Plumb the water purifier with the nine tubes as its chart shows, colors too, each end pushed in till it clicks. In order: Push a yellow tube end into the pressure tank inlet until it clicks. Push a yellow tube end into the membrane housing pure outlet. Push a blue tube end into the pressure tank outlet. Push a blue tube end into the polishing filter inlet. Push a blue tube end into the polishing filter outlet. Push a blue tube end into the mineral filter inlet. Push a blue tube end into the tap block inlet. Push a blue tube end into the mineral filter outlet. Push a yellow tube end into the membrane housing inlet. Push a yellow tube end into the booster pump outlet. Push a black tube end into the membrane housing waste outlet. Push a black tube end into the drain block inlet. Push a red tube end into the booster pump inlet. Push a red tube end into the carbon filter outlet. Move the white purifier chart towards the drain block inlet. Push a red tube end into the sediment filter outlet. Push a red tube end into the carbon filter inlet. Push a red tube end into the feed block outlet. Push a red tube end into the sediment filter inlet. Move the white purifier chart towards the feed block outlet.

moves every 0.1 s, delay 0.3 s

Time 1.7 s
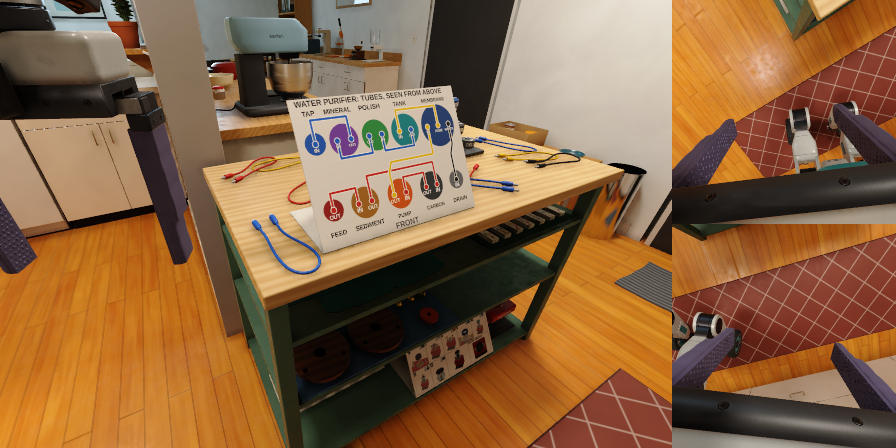C532 R618557306500600500600500510128e627505233 L446546307500600500599500510128e395492254 E495532

hold
R500498500 L500498500
R500493500e500493500 L500493500e500493500
R500487500e500486500 L500487500e500486500
R500481500e500481500 L500481500e500481500
R500477500e499478500 L500476500e501479500
R500475500e499477500 L500475500e501478500
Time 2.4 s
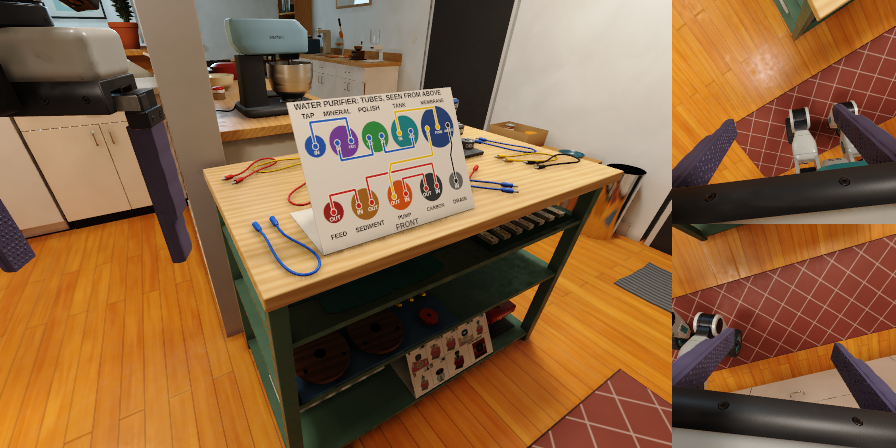C532 R618557306500600500600500510128e627505233 L446546307500600500599500510128e395492254 E495532

R500476500e499478500 L500477500e501479500
R500480500e500481500 L500480500e500480500
R500481500e501481500 L500481500e500481500
R500481500e500481500 L500481500e500481500
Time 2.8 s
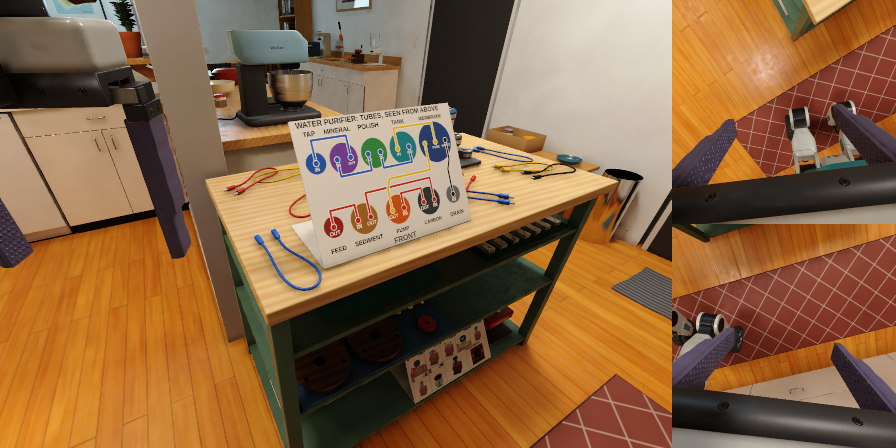C532 R618555306500600500600500510128e627504233 L446544307500600500599500510128e395491254 E495532

R500482500e500481500 L500482500e500481500
R500482500e500481500 L500482500e499481500
R500480500e500480500 L500480500e500480500
R500480500e500480500 L500480500e500480500
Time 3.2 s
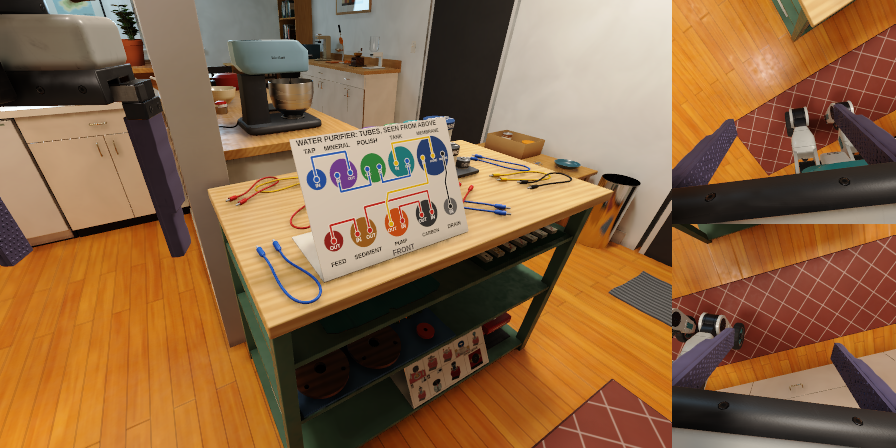C532 R618555306500600500600500510128e627505233 L446544307500600500599500510128e395492254 E495532

R500480500e500480500 L500480500e500480500
R500481500e500481500 L500481500e500480500
R500483500e501482500 L500483500e499481500
R500487500e502484500 L500487500e498482500
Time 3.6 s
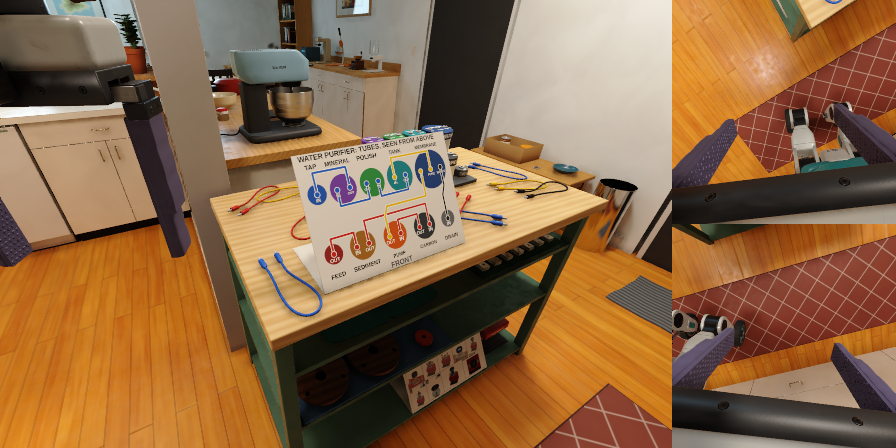C532 R618556306500600500600500510128e627506233 L446544307500600500599500510128e395492254 E495532

R500493500e501491500 L500494500e498490500
hold
hold
hold
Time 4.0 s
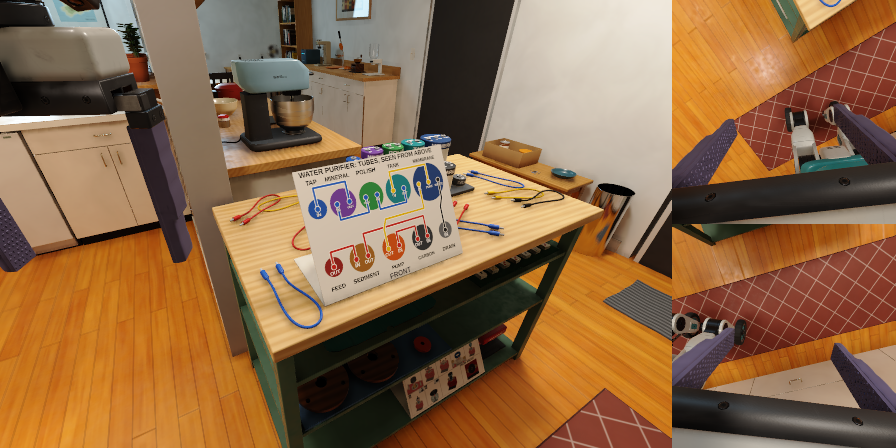C532 R618557306500600500600500510128e627506233 L446546307500600500599500510128e395492254 E495532

hold
R500500500
B504500496
B513500486
B524499474
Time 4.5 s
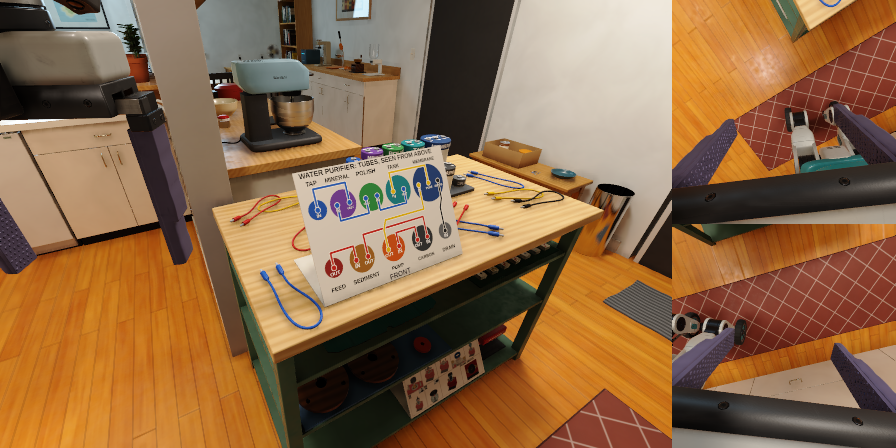C532 R618557306500600500600500510128e627505233 L446546307500600500599500510128e395492254 E495532

R501501502 L501501503 B536499463
R501501501 B545498453
B553497444
R501500500 B559497437
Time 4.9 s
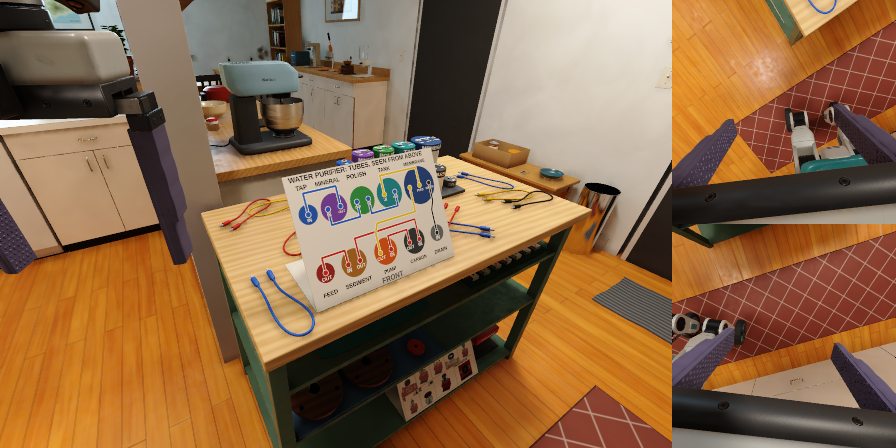C532 R618557306500600500600500510128e628505234 L446546307500600500599500510128e395492254 E495532

L501500501 B562497433
B563496432
B563496433
B560496436
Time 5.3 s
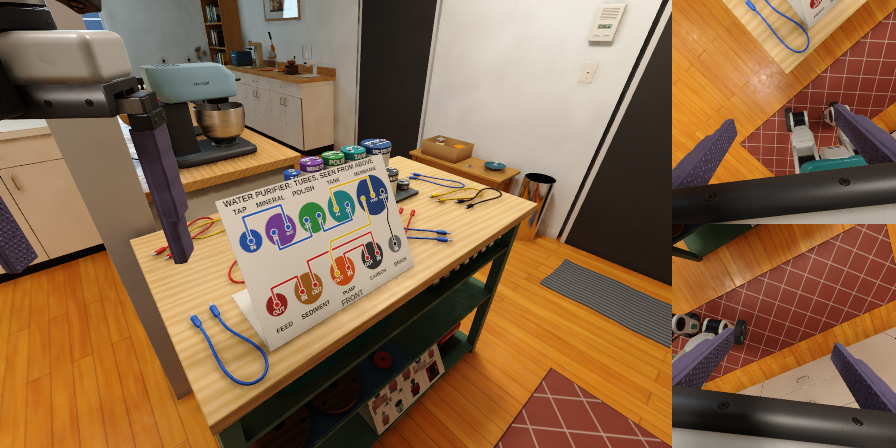C532 R618557306500600500600500510128e628506233 L446546307500600500599500510128e395492254 E495532

B555497441
B549497448
B540498457
R500500499 B530499467
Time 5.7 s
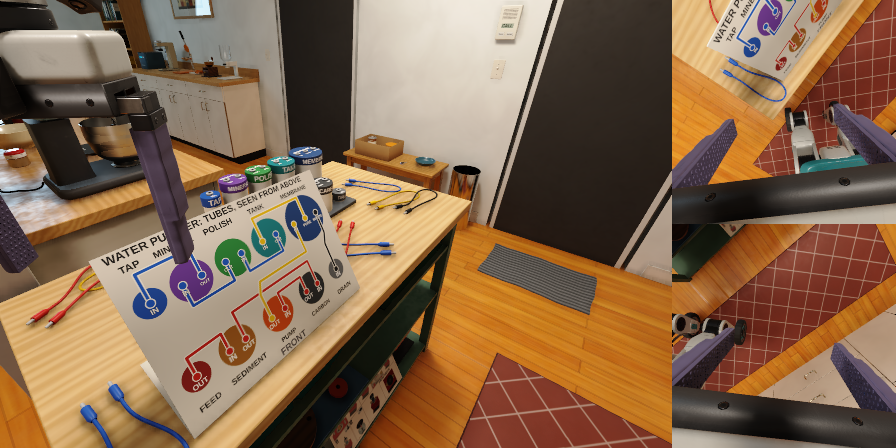C532 R618557306500600500600500510128e628506233 L446546307500600500599500510128e396492259 E495532

B519500479
R499499499 L499499498 B508500491
L499499498
B500500500
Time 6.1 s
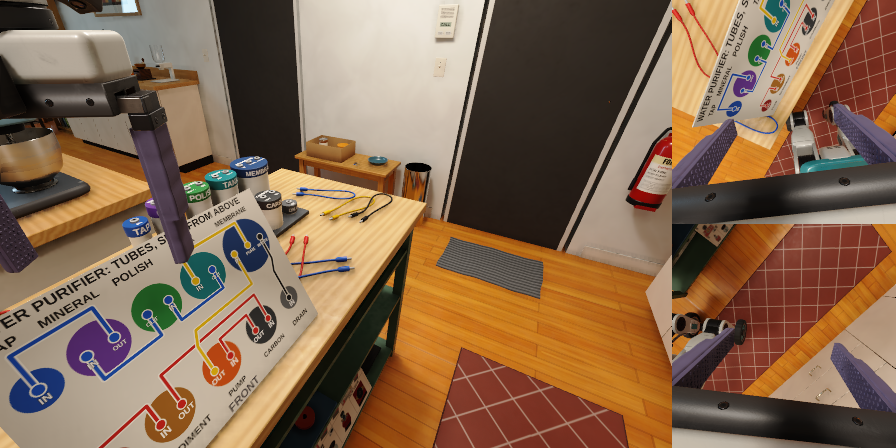C532 R618557306500600500600500510128e628506232 L446546307500600499599500510128e395492253 E495532

B502500498
B504500496
B505500495
B506500495
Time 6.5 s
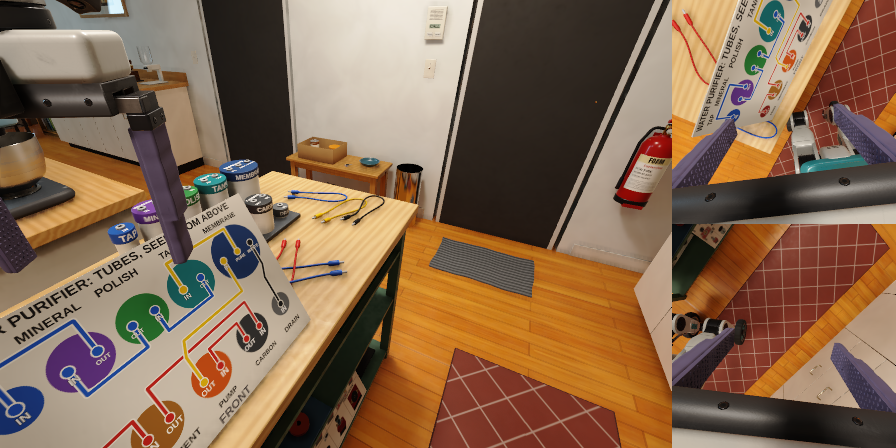C532 R618557306500600500600500510128e628505234 L446546307500600500599500510128e395492254 E495532

B506500494
B506500493
B507500493
B508500492
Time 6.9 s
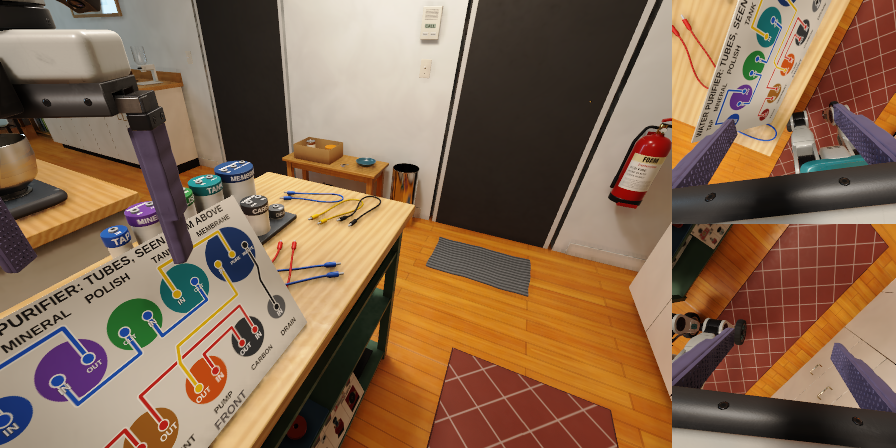C532 R618557306500600500600500510128e627505233 L446546307500600500599500510128e395492254 E495532

B509500491
B509500490
B509500490
B509500490
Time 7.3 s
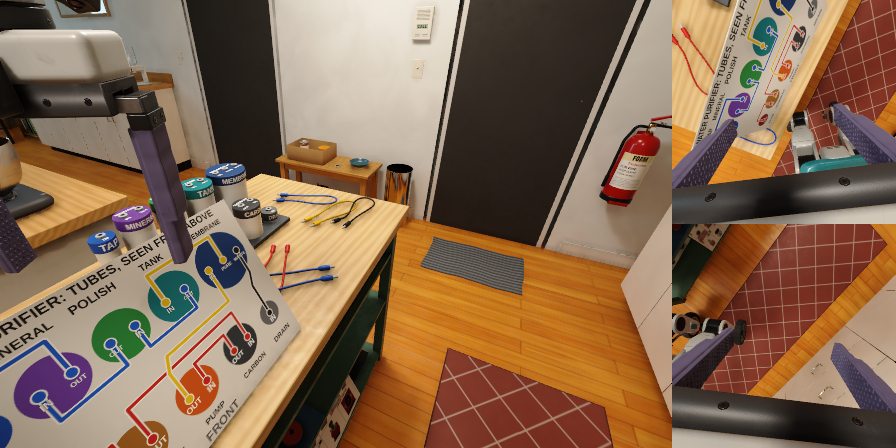C532 R618557306500600500600500510128e628505233 L446546307500600500599500510128e395492254 E495532

B510500489
B511500489
B511500489
B510500489
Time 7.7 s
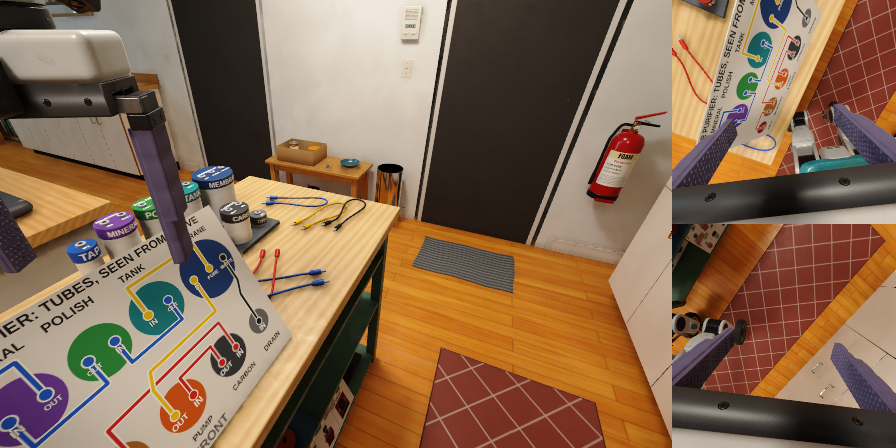C532 R618557306500600500600500510128e628505233 L446546307500600500599500510128e395492254 E495532

B510500489
B510500489
B510500489
B510500489
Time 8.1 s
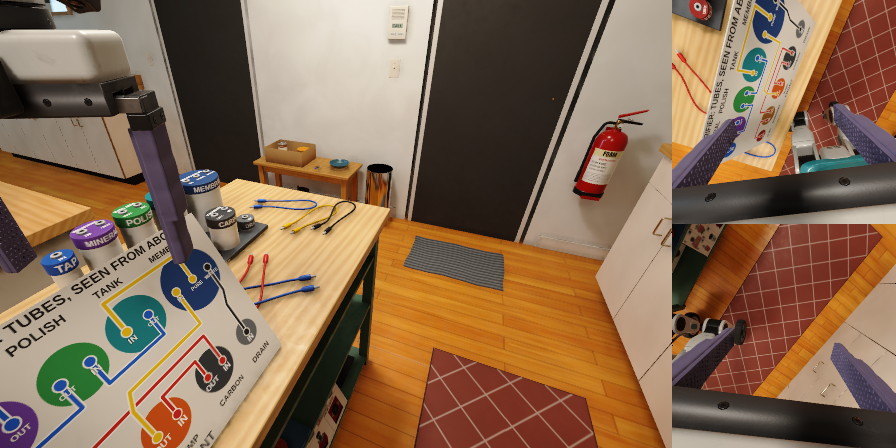C532 R618557306500600500600500510128e628505233 L446546307500600500599500510128e395492254 E495532

B510499490
B510499490
L500500500 B509500490
B508500491
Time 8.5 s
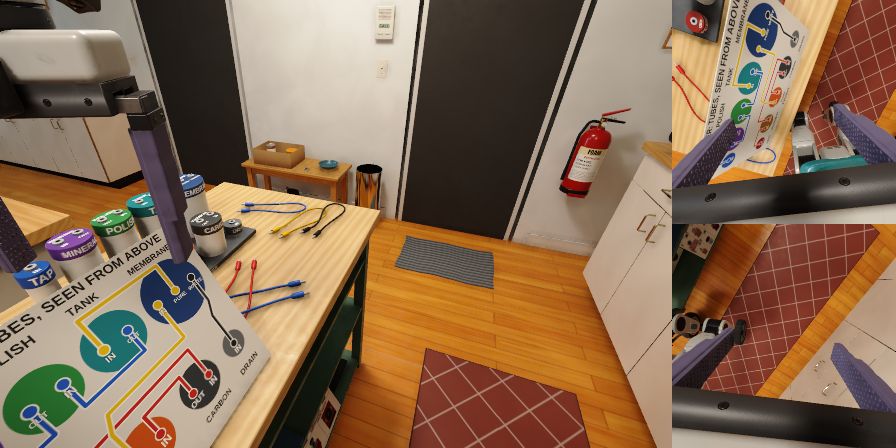C532 R618557306500600500600500510128e628505233 L446546307500600500599500510128e395492254 E495532

B508500492
B507500493
B506500493
B505500494
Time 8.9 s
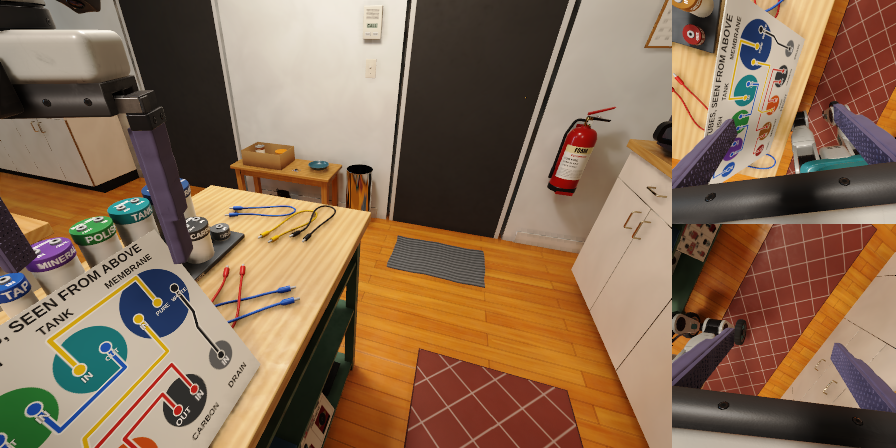C532 R618557306500600500600500510128e628505233 L446546307500600500599500510128e395492254 E495532

B505500495
B504500496
B503500497
B502500498
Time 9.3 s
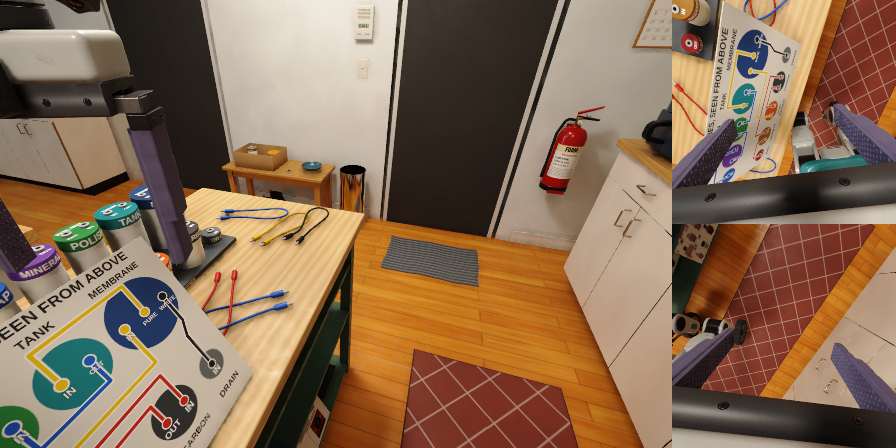C532 R618557306500600500600500510128e628505233 L446546307500600500599500510128e395492254 E495532

hold
hold
hold
hold
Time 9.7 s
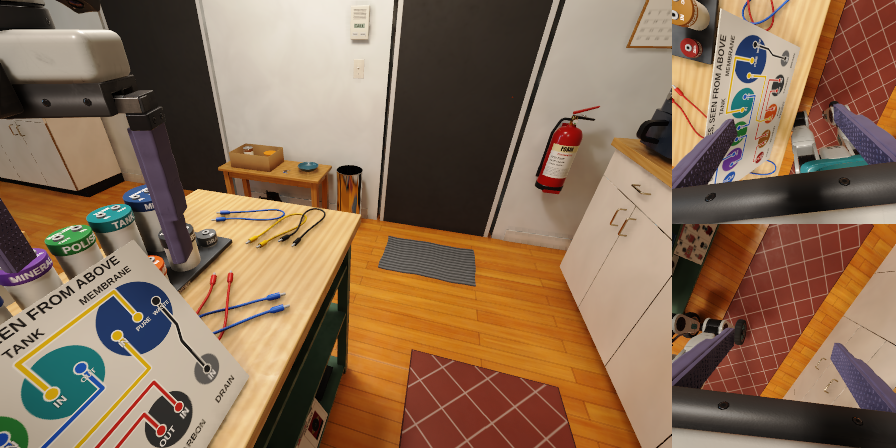C532 R618557306500600500600500510128e627505233 L446546307500600500599500510128e395492254 E495532

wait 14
E505500
E523502
E552504
E585506
E614508
E633509
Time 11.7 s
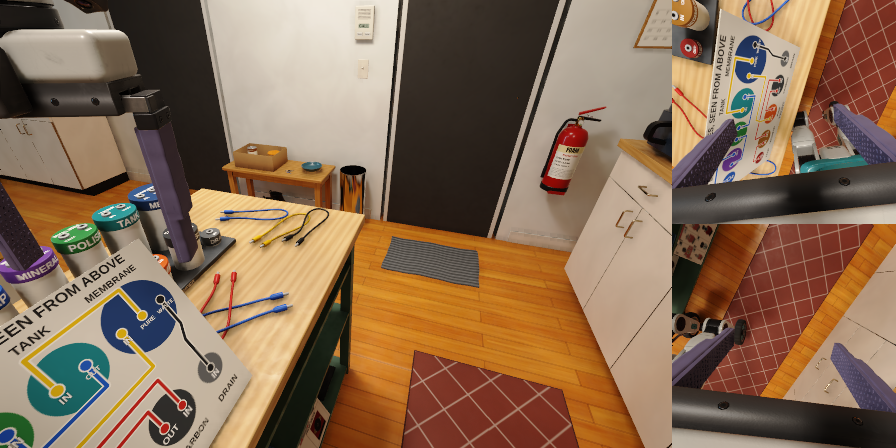C532 R620557303500600500600500507128e628505230 L448546309500600500600500507128e395492257 E496532

E641510
E637509
E621508
E593506
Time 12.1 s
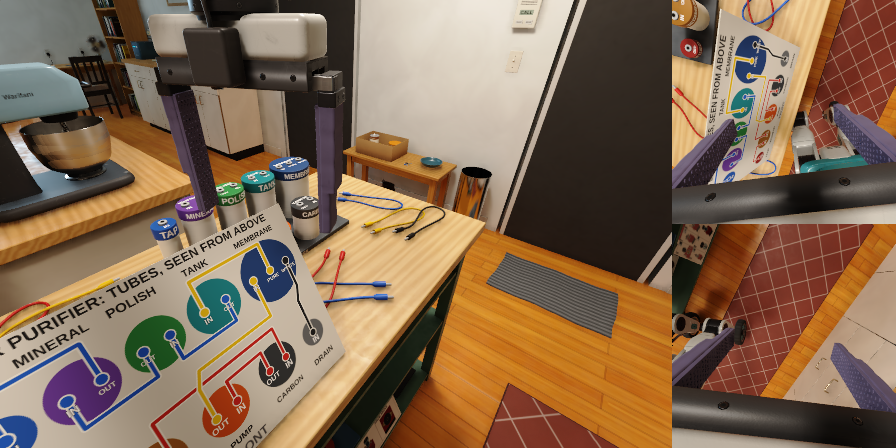C534 R640557244500600500593500464128e616505175 L487545323500600500593500464128e417491299 E522533

E558504
hold
hold
hold
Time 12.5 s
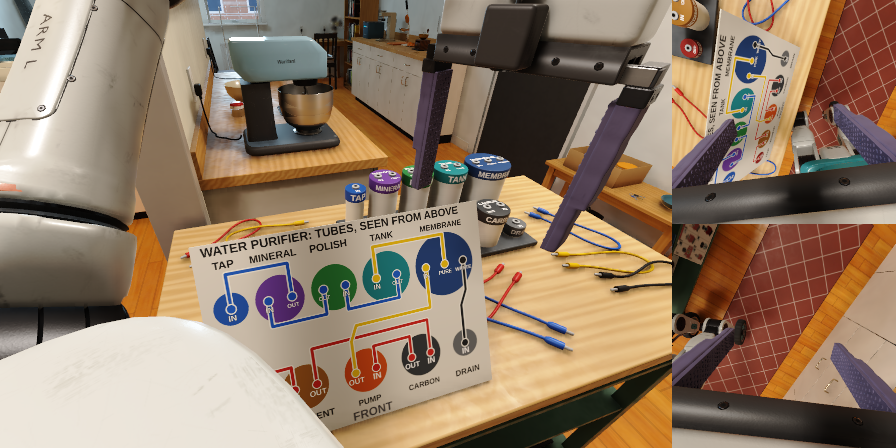C536 R627556169500600500561500420128e570504123 L538545316500600500561500421128e465490332 E553536

hold
hold
hold
R503521512509499498460 L510501490492490497460
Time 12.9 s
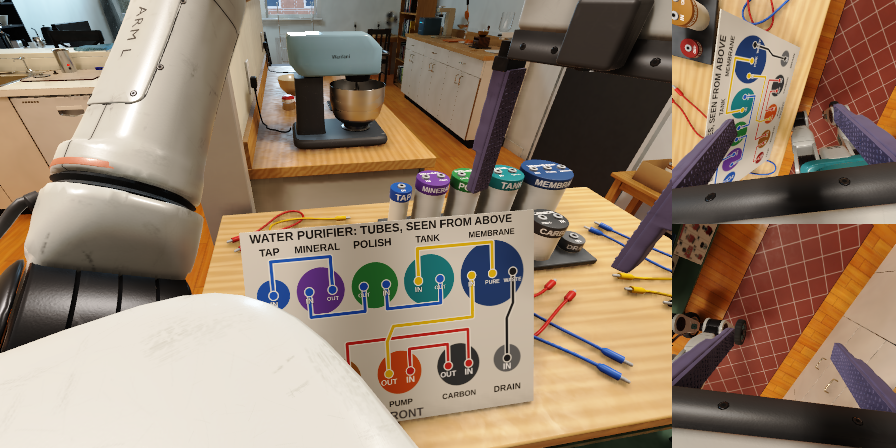C536 R620556157500600500552500415128e559504116 L546544312500600500553500415128e476490335 E559536

R505541526517497496460 L521501481484480494460
R506541537519495496460 L525497477481477494460
R504531545517494496460e505530492 L524494477481477495500e498505505
R501522549515492496460 L523490480480476495500e497504504
R498516551514491496468 L523487482480477496460e496505505
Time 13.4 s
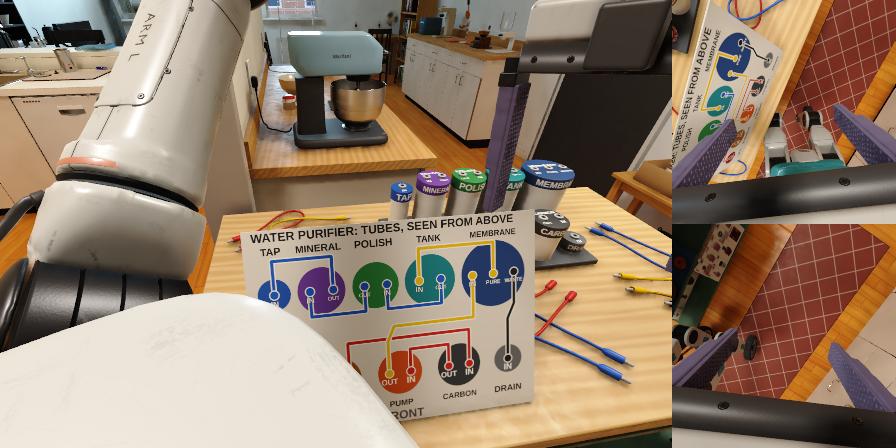C536 R622569167503598520556515419098e560519110 L553544305509598482571481432128e476493337 E559536

R496511553513490496500 L524485483479478498460
R495506553511490496500 L524483485479478499466
R492502553510490496500 L523481488478478500500
R489498552510489495500 L523479490478479501500
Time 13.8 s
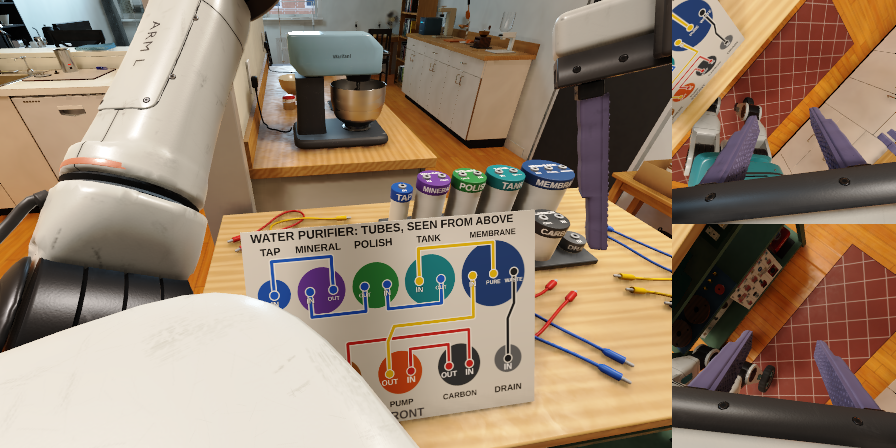C536 R621576186505592539566526429071e564526109 L563540298522590462586463464057e476494338 E559536

R487494552510489494500 L523477493477479502500
R485493551509488494500 L522476496477480503500e497504504
R481491549508488495500 L521475500477481503500e496504503
R478489547508488495500 L521475502476481503500e496505504
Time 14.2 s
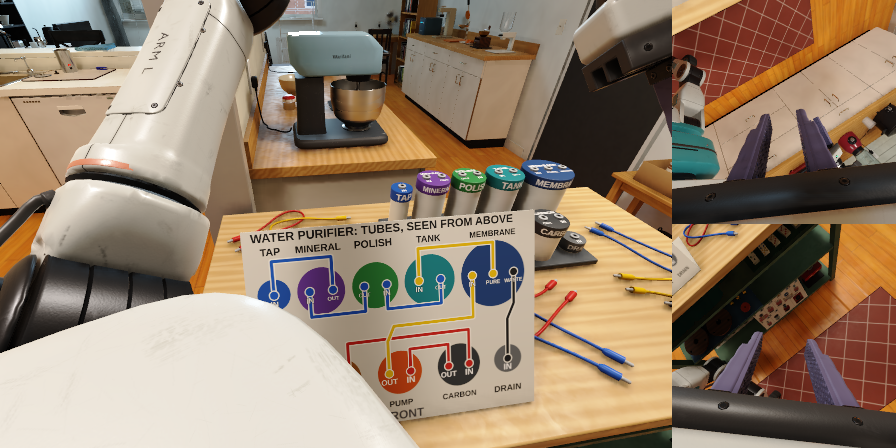C536 R617577210503585553578531446056e575548115 L573531292537574445591460508033e475497340 E559536

R475488545507487494500 L521475505475482504500
R473488544507487493500 L521473509475482505500
R470488542506487493500 L520473512475483505500
R467487539506487493500 L518474514475484505500
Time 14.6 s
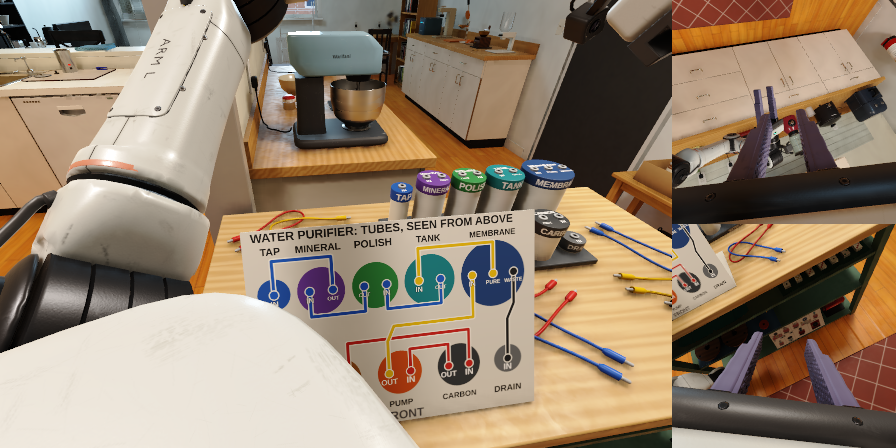C536 R608572231499578563589529465056e586562129 L583520293552554434585475547033e474499342 E559536

R464487536506486492500 L518474518475484506500
R462488534505485492500 L518475521474485506500
R459490531504485492500 L516476523473486505500
R457492528504485491500 L515476527473486505500
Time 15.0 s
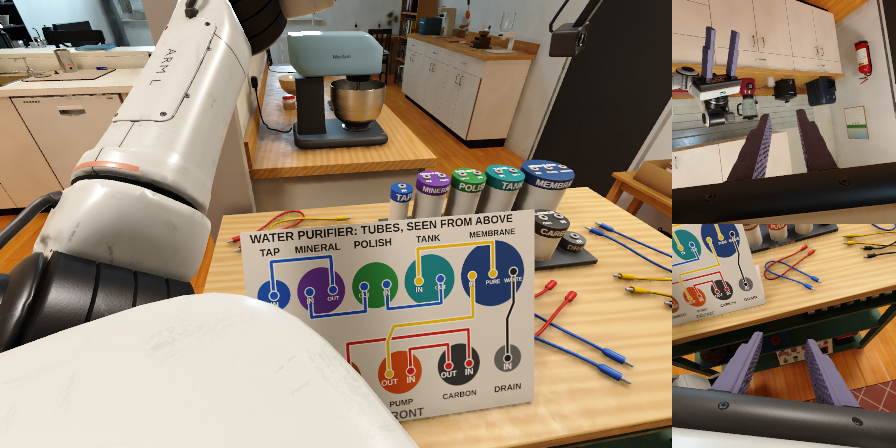C536 R594567249494572569597521487056e593566143 L591508298566533433570505571033e474502344 E559536

R454494523503484491500 L514477530473487505500e497503502
R456496519502485491500 L514479531473488505500e497503502
R473498511502491494500 L512481534473488505500
R491500503 L511483537472488505500
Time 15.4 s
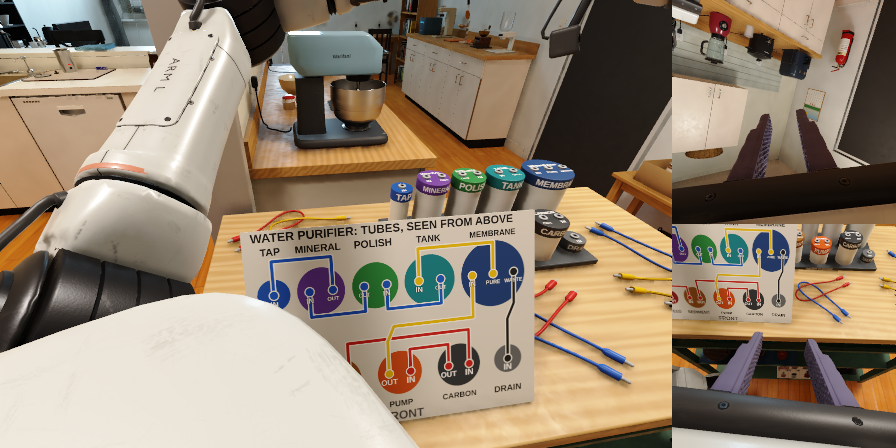C536 R575563262487570571599507511056e599567159 L598497310578513439552542575033e473505346 E559536

L510484538472489505500
L508487541472490504500
L506489544471490504500
L505491546471490503500
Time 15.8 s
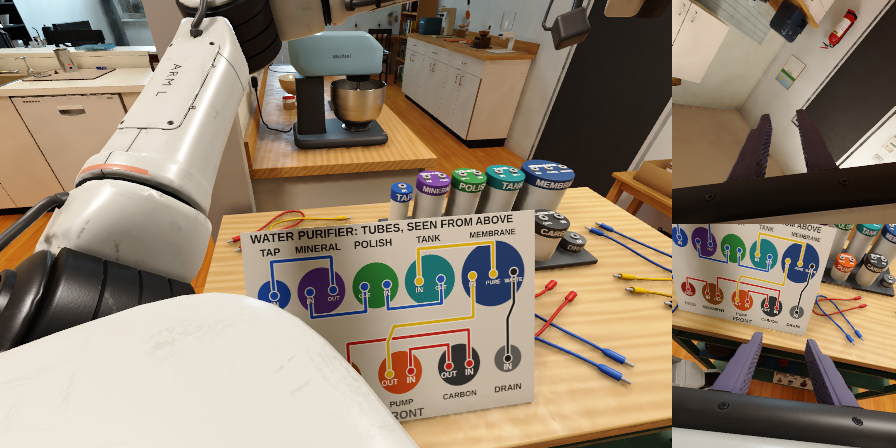C536 R565562266485569570598500522056e601566169 L604489325588495452535574557033e472507347 E559536

L503494546471490503500
L501496548471491502500
L499499549471491501500
L498502549471491501500
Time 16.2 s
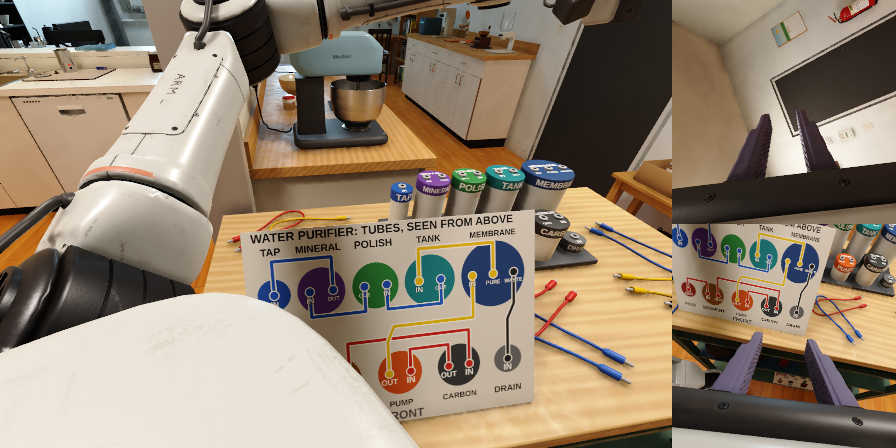C536 R565562266484569571598500522056e600566168 L606485345594483471524594523033e471510349 E559536

L497505550471491501500
L495506550471491500500e497504502
L492510550471492499500e495506502
L491511547473492499500e496508503
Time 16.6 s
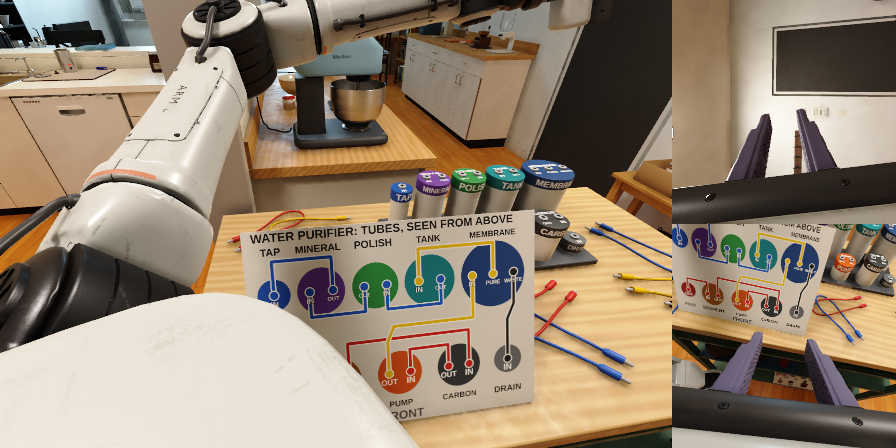C536 R565562266484569571598500522056e600566168 L605485367597476493522596482033e469514351 E559536

L494508530483495500500e498506502
Le500502501
L500500500
hold
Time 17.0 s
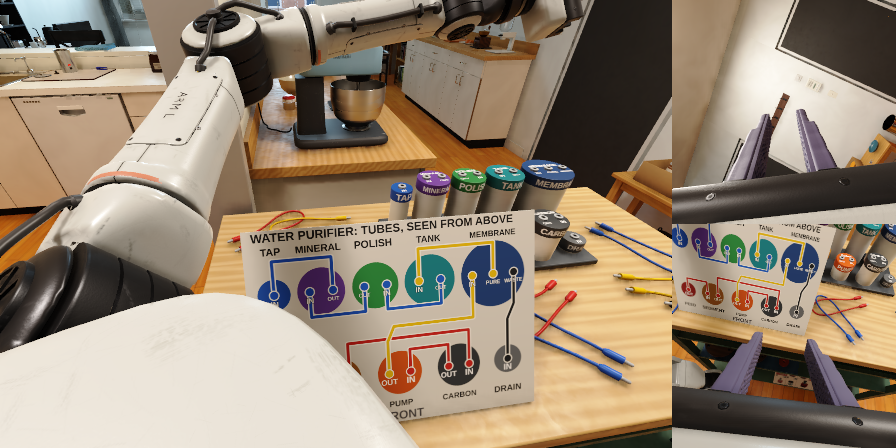C536 R565562266484569571598500522056e600566168 L602489387596477515527581448033e467517351 E559536

L499502504498499500500
L495508521487496499500
L489515539476493498500
L485521548472492497500
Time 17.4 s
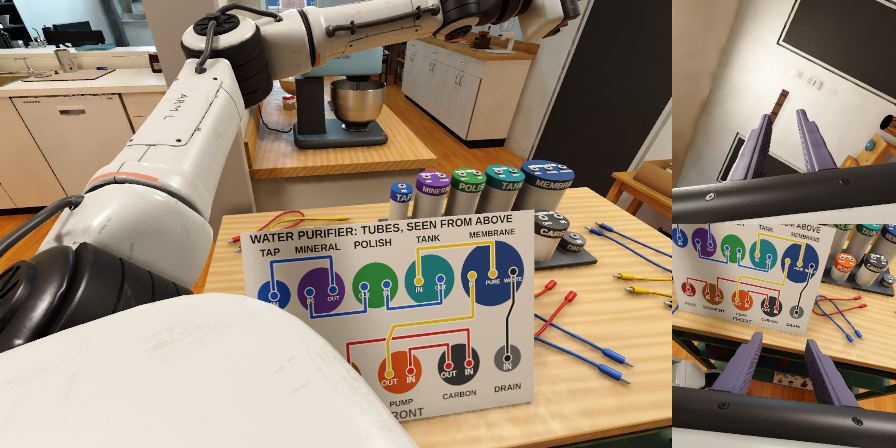C536 R565562266484569571598500522056e600566168 L601489388596477516528580446033e467518352 E559536

L483524548471491496500
L482526546471491496500
L480528545471491495500
L478530542472490495500
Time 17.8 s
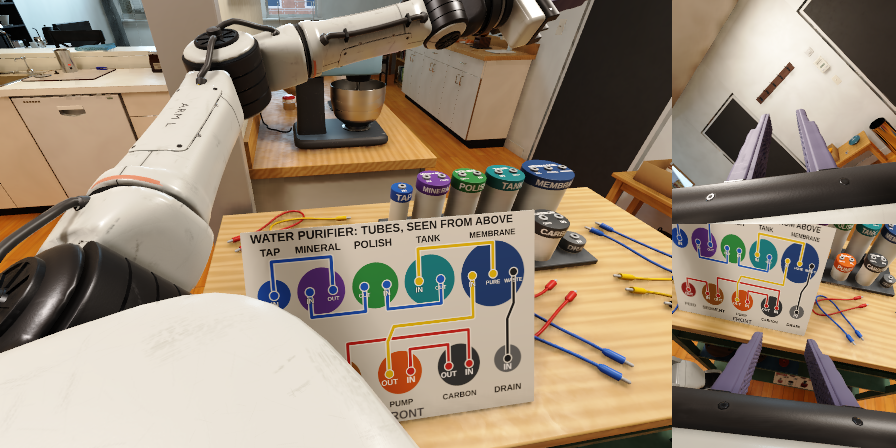C536 R565562266484569571598500522056e600566168 L595498408592483535539551423033e466524354 E559536

L476534541472489495500
L475535538472489494500
L474536536472489493500
L473538533473489493500
